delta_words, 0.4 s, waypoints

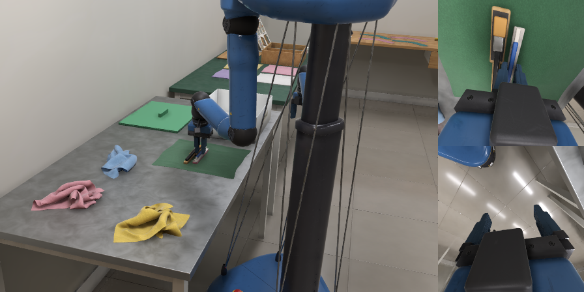R 422 731 2139, 0 100 0, -62 0 78, 94. L -47 777 1823, 2 99 11, 96 2 -29, 17. Base. Camera 1612, 2 38 92, 100 -4 0

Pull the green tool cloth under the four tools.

R up 83 tipaway 0 L up 84 B500500500
